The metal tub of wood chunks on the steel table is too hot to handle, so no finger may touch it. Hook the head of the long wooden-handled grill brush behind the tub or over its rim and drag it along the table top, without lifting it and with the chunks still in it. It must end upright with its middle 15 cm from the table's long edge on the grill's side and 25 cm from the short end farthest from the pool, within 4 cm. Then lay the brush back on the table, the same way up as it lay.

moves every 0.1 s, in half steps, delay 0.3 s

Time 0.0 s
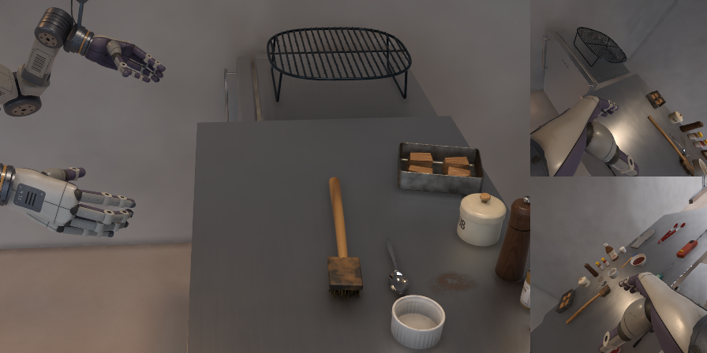C532 R441648480556540572575512435096t515488623i521606624m504606625r487607622l472604602e327628415 L433662627570538439446472420096t515512623i521394624m504394625r487393622l472396602e342699671

hold
B504500496
B515500485
B529500471
B542501459
B552502449
B558504443
B560507441
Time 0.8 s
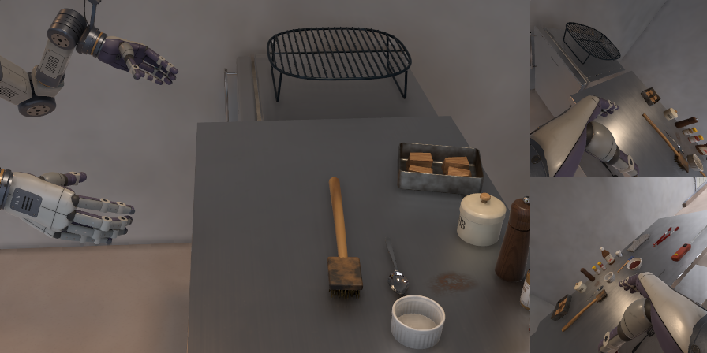C532 R444648472561540569571511431096t515488623i521606624m504606625r487607622l472604602e327628414 L444662620566537435441472424096t515512623i521394624m504394625r487393622l472396602e353699670

B557510442
B551511448
B540510459
B528508471
B513504485
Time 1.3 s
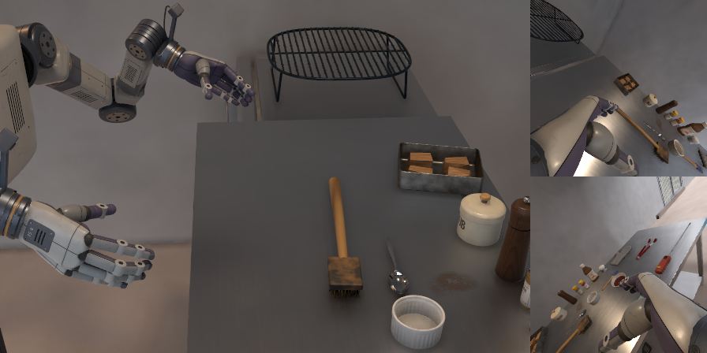C532 R456648450573540554555512417096t515488623i521606624m504606625r487607622l472604602e328628417 L488663594551538423427472438096t515512623i521394624m504394625r487393622l472396602e407699662

hold
hold
hold
hold
hold
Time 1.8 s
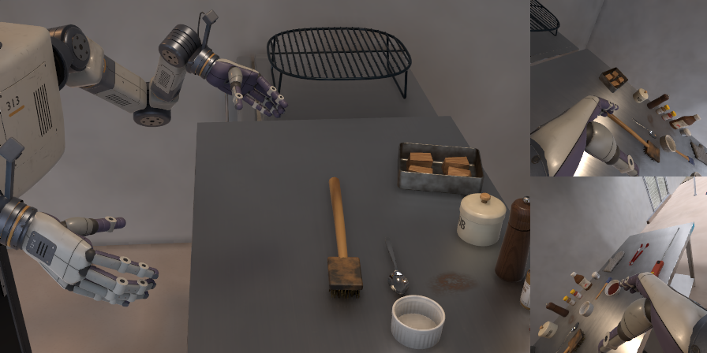C532 R458648443577540549549512413096t515488623i521606624m504606625r487607622l472604602e329628421 L501663584545538419422472443096t515512623i521394624m504394625r487393622l472396602e430699657

hold
hold
L498500499t500499500i500501500m500501500r500501500l500501500
L508504496504504500500t500489501i500512501m500512500r500512500l500509505
L518512492509508499500t500488501i500514501r500512500l500508504
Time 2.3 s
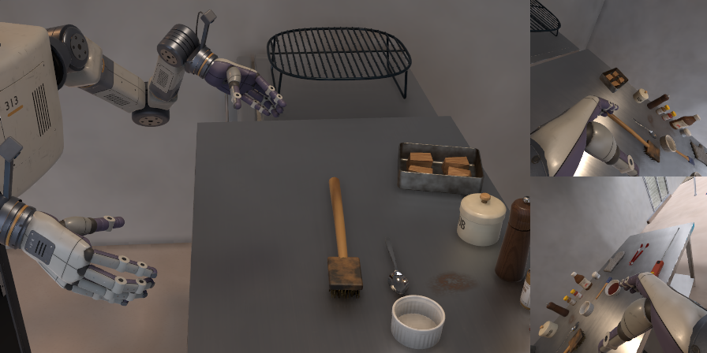C532 R458648443577540549549512413096t515488623i521606624m504606625r487607622l472604602e329628420 L500663584545538419422472443096t515512623i521394624m504394625r487393622l472396602e430699657

L533520486515514499500t500486501i500513500m500512500r500512500
L544528480522520499500t500487500i500512500m500512500r500512500l501511503
L551532476526524499500t500488500i500512500m500512500r500512500l500513502
L556536476529526498500t500488500i500512500m500512500r500512500l500512501
L556536474529526498500t500490500i500505500m500510500r500510500l500508499
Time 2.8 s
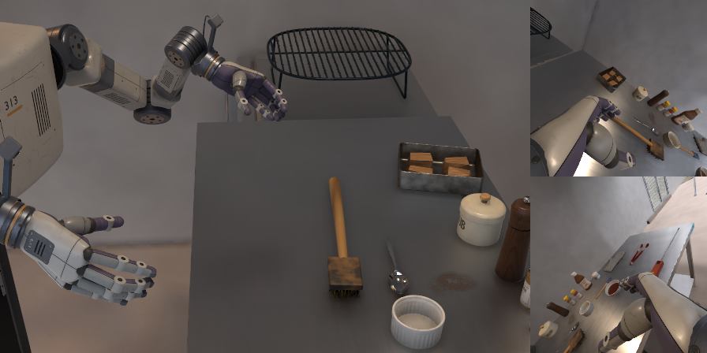C532 R458648443577540549549512413096t515488623i521606624m504606625r487607622l472604602e329628420 L505666582540544419418477447074t515498625i521410625m504408625r488407622l473407608e431698658

L557536472529526498500t500497500i500504500m500505500r500505500l500501499
L555536471529526498500t500498500m500504500r500503500l500501500
L555536471530526498500t500499500i500502500m500501500
L555536473529526498500t500491498i500505499m500503499
L555536473529526498500t500497500i500502500m500501500r500501500
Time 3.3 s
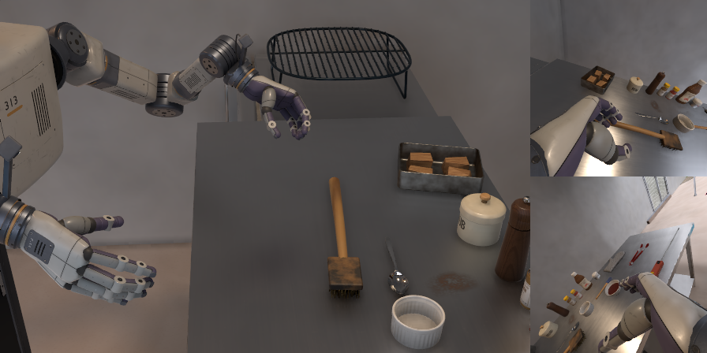C532 R458648443577540549549512413096t515488623i521606624m504606625r487607622l472604602e329628420 L518675576523563425408489463046t515484624i521423625m504423625r488423622l473421609e440692656

L555536471529526498500t500501500i500499500
L555536471529526498500
L555536471529524498500
L553538471528524500500
L543542469524520498500
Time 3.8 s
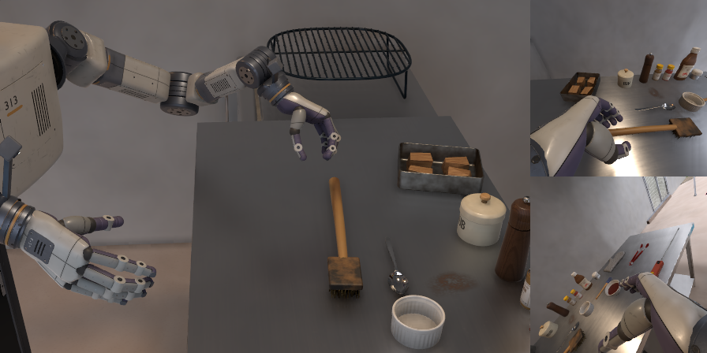C532 R458648443577540549549512413096t515488623i521606624m504606625r487607622l472604602e329628420 L531685569508580440401497484040t515480624i521426625m504425625r488424622l473422610e451687648

L533546469518516498500
L519540477511510498500
L508530484
L501516492
hold
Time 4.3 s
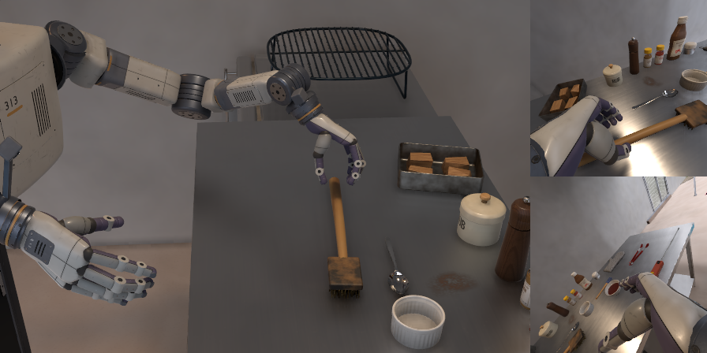C532 R458648443577540549549512413096t515488623i521606624m504606625r487607622l472604602e329628420 L542696563499590457400500502042t515482624i521424625m504425625r488424622l473422610e460684637

hold
L501508496
L502518490
L501534481
L501544475
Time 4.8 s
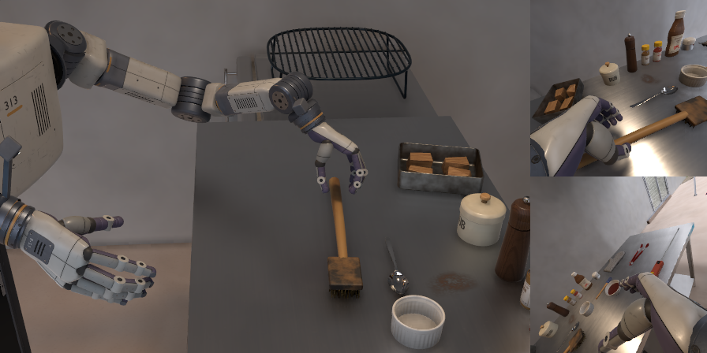C532 R458648443577540549549512413096t515488623i521606624m504606625r487607622l472604602e329628420 L543699561499591458400500503042t515482624i521424625m504425625r488424622l473422610e460685635

L499548474
L500546477
L499542478
L498540482
L499528487
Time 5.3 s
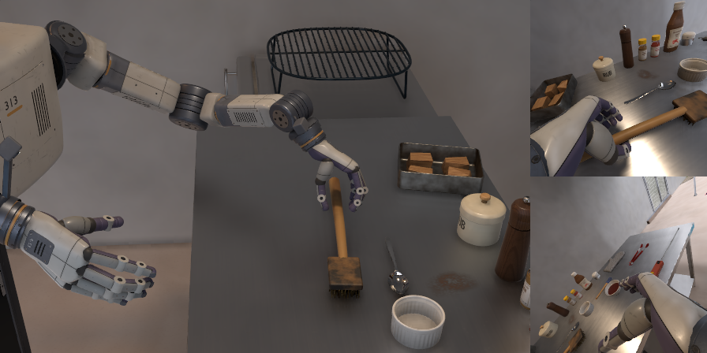C532 R458648443577540549549512413096t515488623i521606624m504606625r487607622l472604602e329628420 L543708556499591458400500503042t515482624i521424625m504425625r488424622l473422610e460688632

L501518492
L501508496
L501504498
hold
Lt500496500i500504500m500505500r500505500l500503500
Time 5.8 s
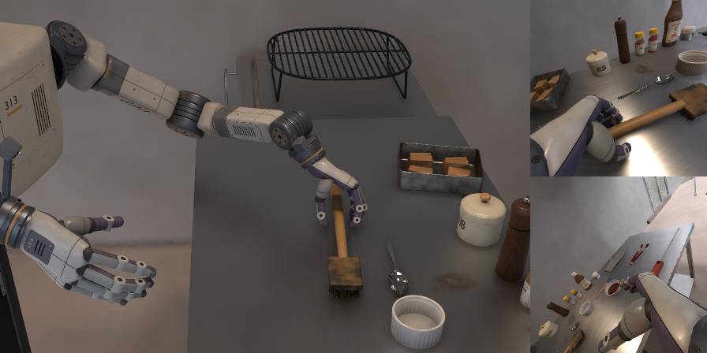C532 R458648443577540549549512413096t515488623i521606624m504606625r487607622l472604602e329628420 L543715552499591458400500503042t515482624i521424625m504425625r488425621l473422610e458691628

hold
Lt500496500i500504500m500505500l500503500
Lt500496500i500504500m500505500r500505500l500503500
Li500504500m500505500l500504500
Lt500496500i500504500m500505500r500504500l500504500
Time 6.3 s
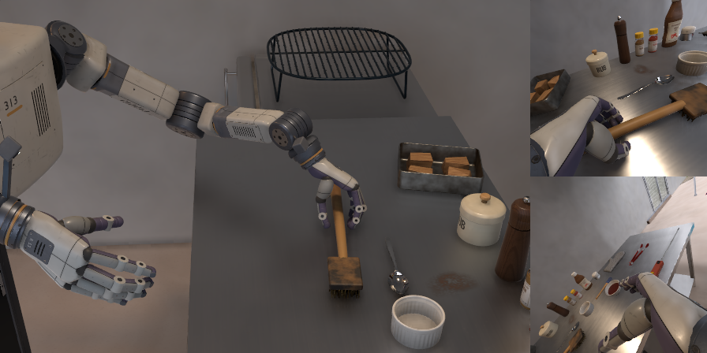C532 R458648443577540549549512413096t515488623i521606624m504606625r487607622l472604602e329628420 L543716552500591458400501502035t515479624i521428625m504429625r488428621l473425610e458691628

Lt500496500i500504500m500505500r500504500l500504500
Lt500496500i500504500m500505500r499504500l500505500
Lt500496500i500504500m500505500r499504500l500505500
Lt500496500i500504500m500505500r500504500l500505500
Lt500496500i500504500m500505500r500504500l500506500
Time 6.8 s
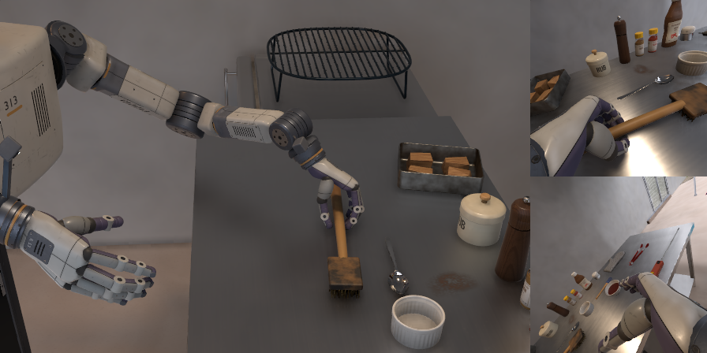C532 R458648443577540549549512413096t515488623i521606624m504606625r487607622l472604602e329628420 L543716552500591458400501503023t515473624i521434625m504437625r488433621l473430610e458691628

Lt500496500i500505500m500505500r500504500l500506500
Lt500501500i500503500m500506500r500504501l500506500
Li500499500m500506500r500504501l500506500
Lt501486496i500506498m500502498r500507501l500505500
Lt503472490i499513495m500503497
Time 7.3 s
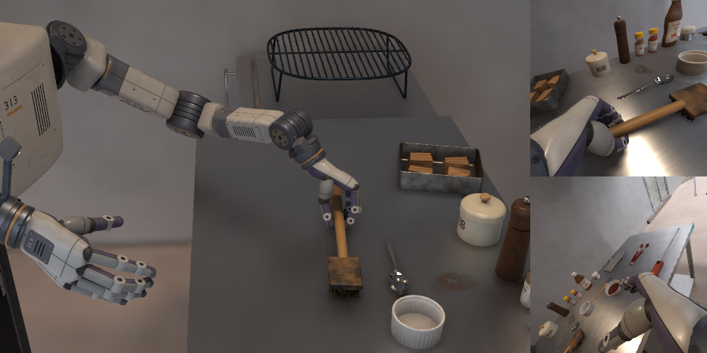C532 R458648443577540549549512413096t515488623i521606624m504606625r487607622l472604602e329628420 L543716552499591458400501503012t515469625i521439626m504444626r488439621l472439610e458691628

Lt504464484i499518493m500505496l501503499
Lt503476488m500506496r500502500l501505498
Lt502483492i499515494m501506497r500504499
Li499516493
Li500517493m501505499r500503499
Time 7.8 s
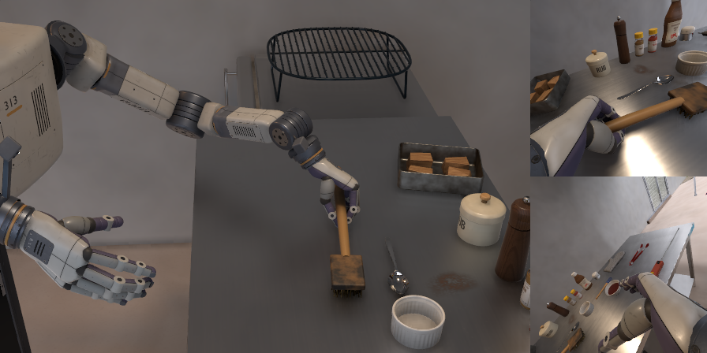C532 R458648443577540549549512413096t515488623i521606624m504606625r487607622l472604602e329628420 L543715552499591458400501503000t516453620i521445624m504450623r488447622l473445609e458691628

Lt502483492i501518492r500501500
R500498500 L500500500t501486494i499516494e502494505
R500490500e500490500 L500492500t500492497i497511495m499502499r500502501l500498501e502486505
R500478500e500478500 L500480500t500491497i499513495m499503499e500476504
R500466500e500466500 L500464500i499512495r499500501l500499501e500466500
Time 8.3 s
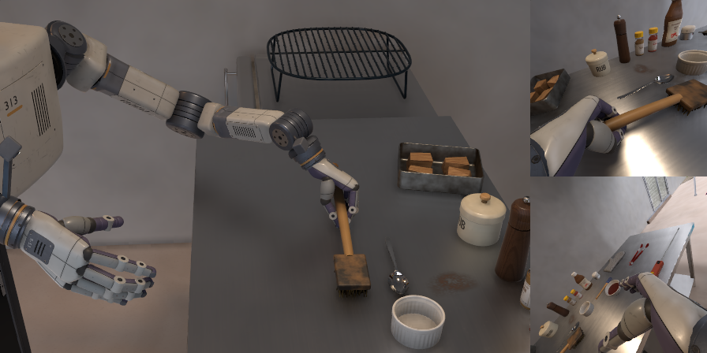C532 R458648443577540549549512413096t515488623i521606624m504606625r487607622l472604602e329628420 L543716552499591458400500503000t516454620i522447624m505453623r488451620l473449608e458691628

R500458500e500460500 L500452500t500496499i499508497m500501500e500458500
R500448500e500456500 L499444502i499509497r499500500e502454501
R500448500e500456500 L500444500t501492497i500511496m501502499r500501500e502454501
R498454499e500458500 L500452500t501490496i500512495l500501500e500456500
R500454500e500456500 L500452500t501487495i499513494m500503498e500454500
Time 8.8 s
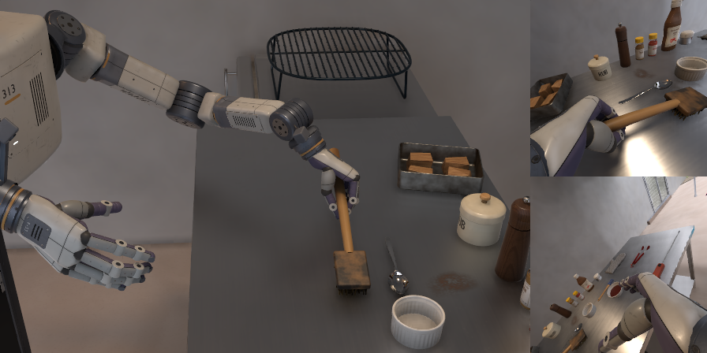C532 R458641443577540549549512413096t515488623i521606624m504606625r487607622l472604602e329622420 L543709552499591458400500502000t515455622i520446624m504453624r487452622l473447609e459685629

R500454500e500454500 L500452500t501484493i498514493m500504498e499454502
R500458500e500454500 L500454500t501483492i498515493l500501500e499456502
R497458501e500456500 L498456499t502482492m501504498e500458500
R499458502e500456500 L500458500t502481491i499517492e497458501
R500454500e500456500 L500454500t502480490m500505497l500501500e499456502
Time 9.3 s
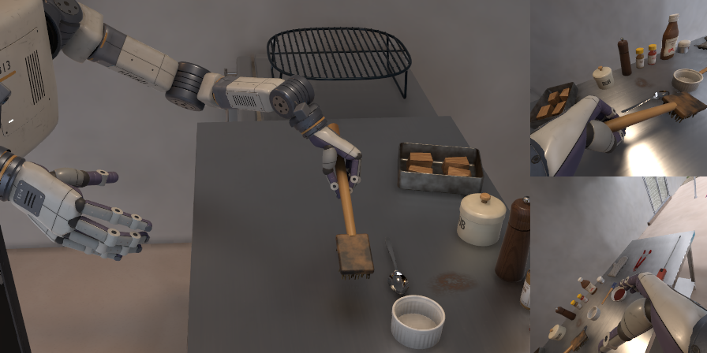C532 R458628443577540549549512413096t515488623i521606624m504606625r487607622l472604602e329611420 L543696552499591458400500503000t515455622i521447624m504454623r487453622l473448609e459673629

R500458500e500458500 L499456502i499518491e499458502
R498460499e500460500 L499458502t503479490i503520490e497460501
R498456499e500456500 L500456500l500501499e497456501
R500454500e500452500 L498454499i499519491e500454500
R500452500e500452500 L498450499498500499500e500454500
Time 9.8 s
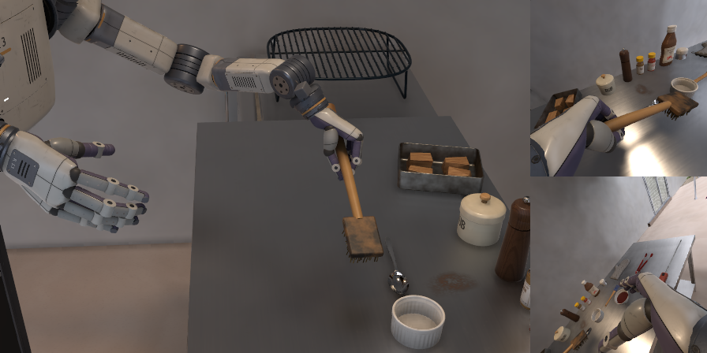C532 R458618443577540549549512413096t515488623i521606624m504606625r487607622l472604602e329600420 L543685552499591458400500503000t515455621i519447624m503455623r487453622l473450609e459662629

R500456500e500454500 L500452500i499520491e499456502
R500456500e500456500 L500454500i497519491e500456500
R498458499e500458500 L500456500e500456500
R498456499e500456500 L500458500i498520490m502504498e499456502
R499462502e500456500 L500462500e497458501
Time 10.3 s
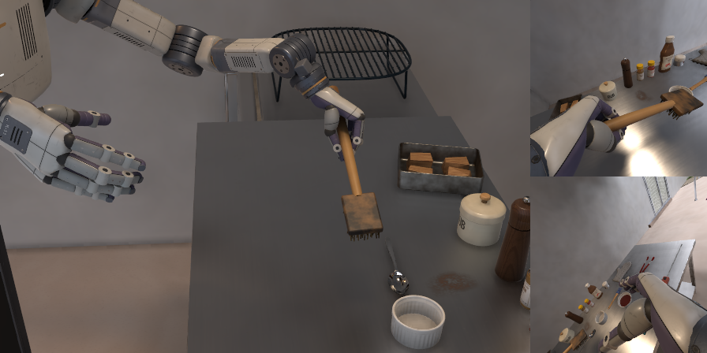C532 R458606443577540549549512413096t515488623i521606624m504606625r487607622l472604602e329588420 L543674552499591458400500503000t515454621i521447625m503456623r487453622l473451608e459651629

R499474502e500462500 L499472502t503480491e497466501
R500486500e500478500 L499482502m500505497e498480499
L500492500m499505497
Li498521490
hold
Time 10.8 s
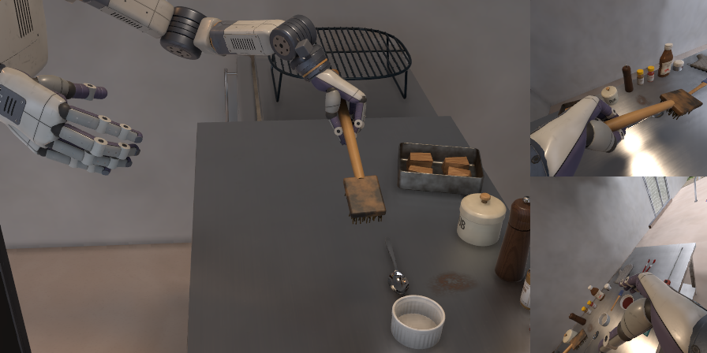C532 R458597443577540549549512413096t515488623i521606624m504606625r487607622l472604602e329578420 L543665552499591458400500503000t516455622i521447625m506455623r487453622l473451608e459641629

hold
hold
L499502508496494499500i498522489
L500508517496488499500
L503516533494480498500
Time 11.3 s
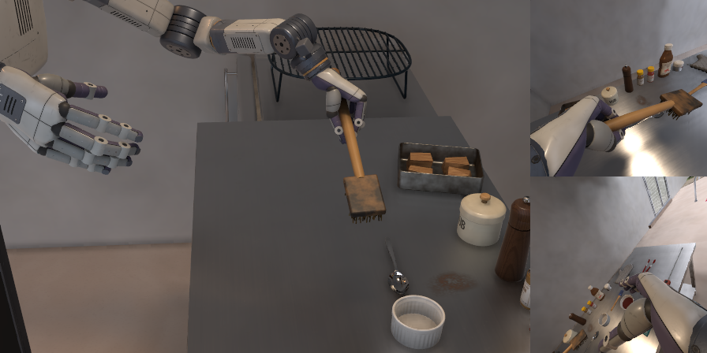C532 R458597443577540549549512413096t515488623i521606624m504606625r487607622l472604602e329577420 L543665552499591458400500502000t515454622i521447625m504457623r487453622l473451608e459640629

L505524544492472497500
L507528551492466497500
L506530553493462495500
L506530553493462495500
L506530553491462495500
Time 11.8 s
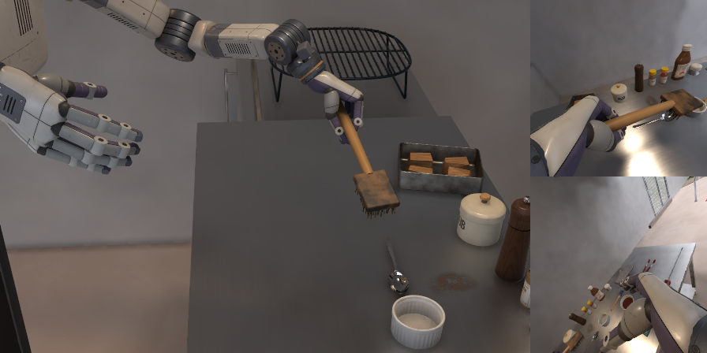C532 R458597443577540549549512413096t515488623i521606624m504606625r487607622l472604602e329577420 L544669559508589455401502486000t515455622i521447625m504457622r487453622l473451608e455643632

L508530554491462495500
L506530553493462495500e475520506
L505530555493462495500
L505532555493464495500
L503532555491464495500t503480491
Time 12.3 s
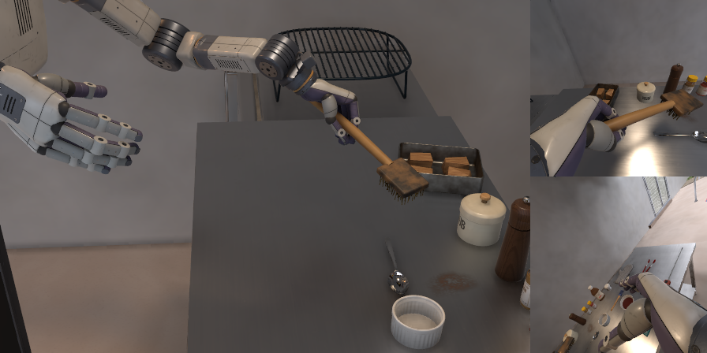C532 R458597443577540549549512413096t515488623i521606624m504606625r487607622l472604602e329577420 L546677573526586455411503455000t515455622i521447625m504457622r487453622l473451608e447650634

L503532556491462495500
L499534559493462495500m501504498
L499534561493462495500
L496534563493462495500e482514496
L496534563493462495500i498522488
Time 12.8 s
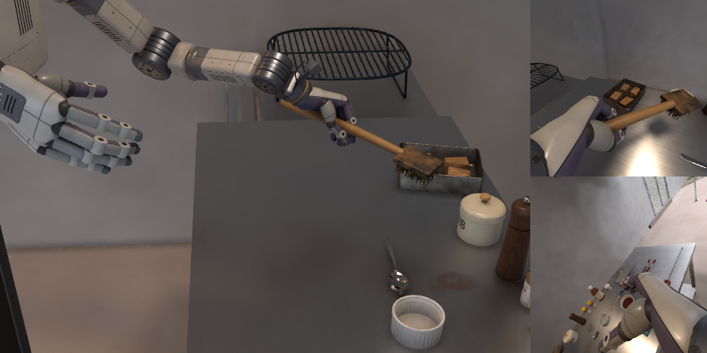C532 R458597443577540549549512413096t515488623i521606624m504606625r487607622l472604602e329577420 L548685587542582461430502428000t515455622i521447625m504457622r487453622l473451608e441655634

L498534563493462495500
L499534559493462495500
L508536548493464495500
L517538534493468495500
L522532515495474496500
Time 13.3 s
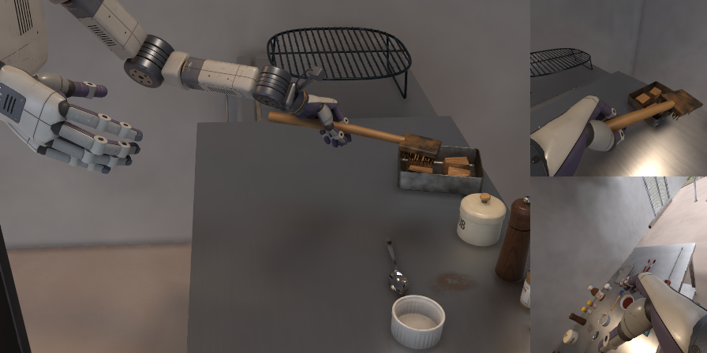C532 R458597443577540549549512413096t515488623i521606624m504606625r487607622l472604602e329576420 L548694604556578473457499410000t515455622i521448625m505457623r487453622l473451608e437659632

L519522505497482497500i498522488
L513510499
hold
hold
hold
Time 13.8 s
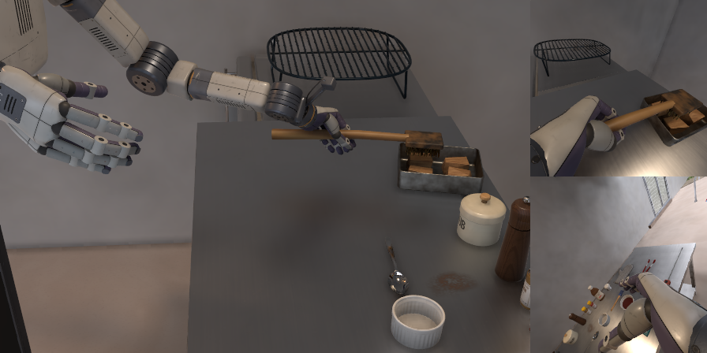C532 R458597443577540549549512413096t515488623i521606624m504606625r487607622l472604602e329576420 L553702610563576483478496402000t516455622i521448625m505457623r487453622l473451608e439660624

hold
hold
L499508502499498497500
L500520504
L498534506497498497500i497522488
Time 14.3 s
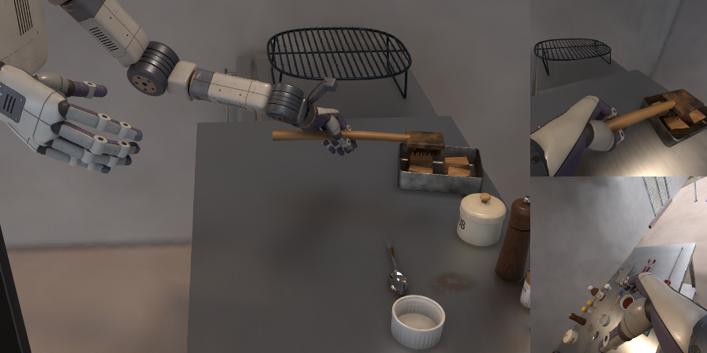C532 R458597443577540549549512413096t515488623i521606624m504606625r487607622l472604602e329576420 L553702610563576483479496402000t516455622i522448624m505457623r487453622l473451608e440659623

L496540505
L486534503
L476522502499500497500e482510515
L461508503t503480491
L447502506
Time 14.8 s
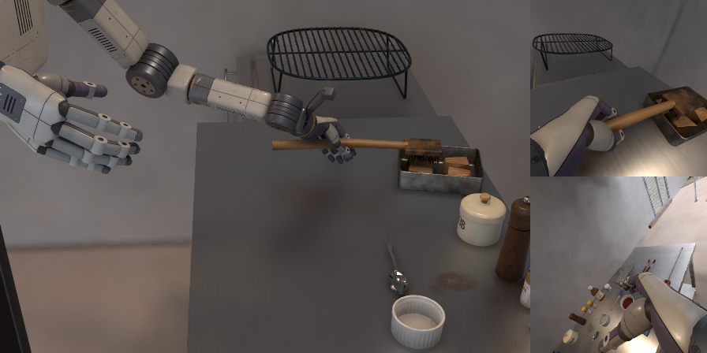C532 R458597443577540549549512413096t515488623i521606624m504606625r487607622l472604602e329576420 L553709611564575483480494402000t516455622i522448624m505457623r487453622l473451608e439660621

L431498507
L421498507
L416498508
L414498507e431512543
L414498507e434508542
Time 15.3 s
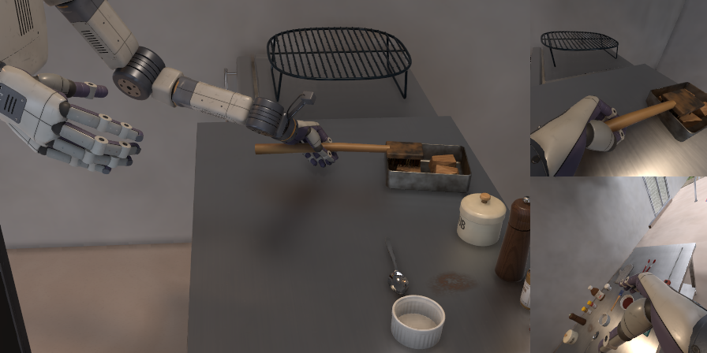C532 R458597443577540549549512413096t515488623i521606624m504606625r487607622l472604602e329577420 L541711612564574482480494402000t516455622i522448624m505457623r487453622l473451608e430664627

L412500506i497523488e431506538
L412500508e429504536
L412498506e430500534
L412498508e431496532
L412498506e431492530
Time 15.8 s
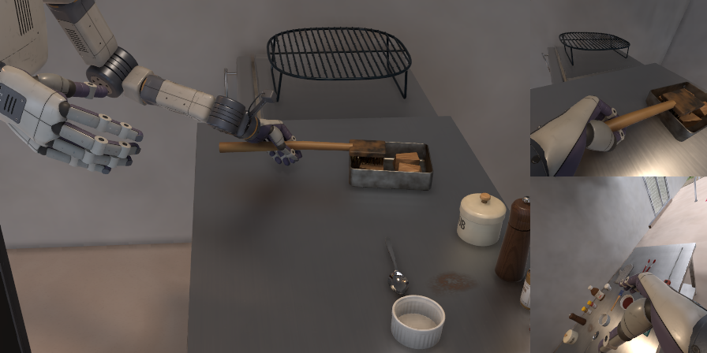C532 R458597443577540549549512413096t515488623i521606624m504606625r487607622l472604602e329577420 L519711614564575482480494402000t516455622i522448625m505457623r487453622l473451608e413667637

L412500506e432490528
L412500506e430488528
L414500507e433484526
L412498508e431480526
L412498506e432476524
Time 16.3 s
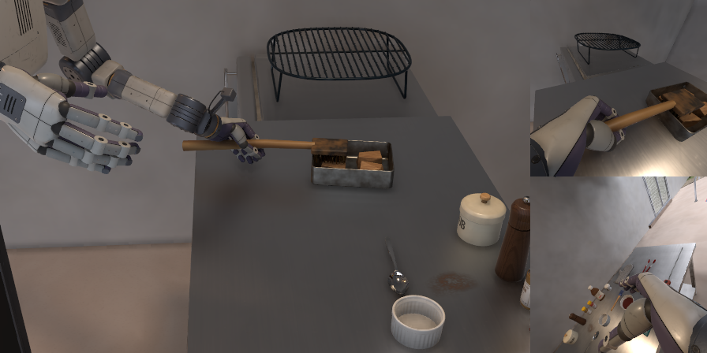C532 R458597443577540549549512413096t515488623i521606624m504606625r487607622l472604602e329577420 L497711615564574482480494402000t516455622i522448625m505457623r487453622l473451608e395666645

L412500506e432474522
L412500506i497523487e435470521
L412500506e435468521
L414498507e438466518
L416498508e439464516
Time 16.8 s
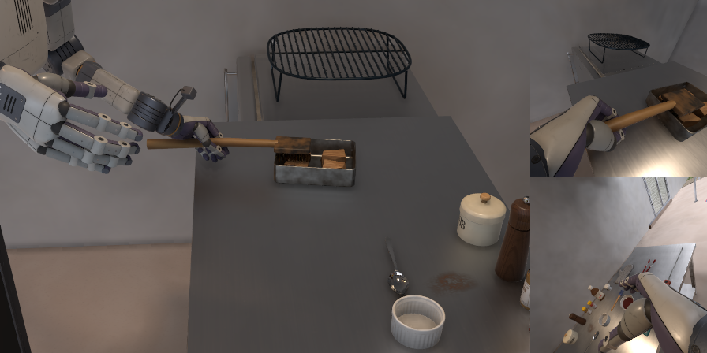C532 R458597443577540549549512413096t515488623i521606624m504606625r487607622l472604602e329577420 L475711617564574482480494402000t516455622i522448625m505457623r487453622l473451608e378661652

L419500506e443462515
L423500506e448464513
L430500506i497523487e453464511
L437498504t504480490e461468509
L452498502e470474506
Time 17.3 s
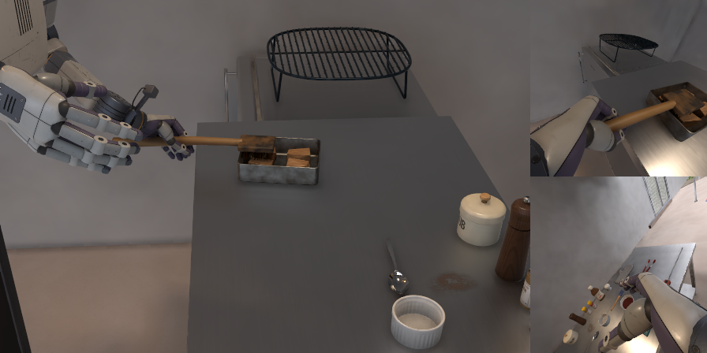C532 R458597443577540549549512413096t515488623i521606624m504606625r487607622l472604602e329577420 L455711619564574482480494402000t516455622i522449624m505457623r487453622l473451608e363652656

L470500502t504480491
L485500501
hold
hold
hold
